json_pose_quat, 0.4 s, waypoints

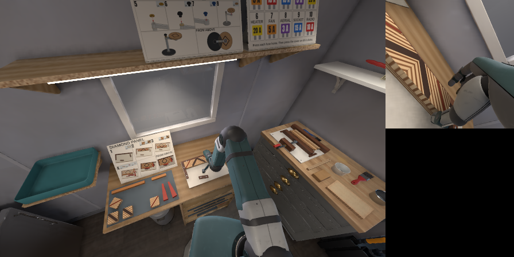R 599 197 55, 36 -7 -93, 79 55 26, 40, tips 15 9 124, 15 84 125, 6 44 74. Base. Camera 20 190 942, 69 15 -70, 21 -98 0
{"arm": {"position": [0.599, 0.197, 0.055], "rotation": [0.177, 0.471, 0.862, 0.055], "gripper": 0.040, "thumb": [0.015, 0.009, 0.124], "index": [0.015, 0.084, 0.125], "middle": [0.006, 0.044, 0.074]}, "base": [0.000, 0.000, 0.000]}

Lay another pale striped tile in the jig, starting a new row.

{"arm": {"position": [0.562, 0.238, 0.086], "rotation": [0.161, 0.437, 0.883, 0.051], "thumb": [0.014, 0.009, 0.124], "index": [0.015, 0.085, 0.125]}}
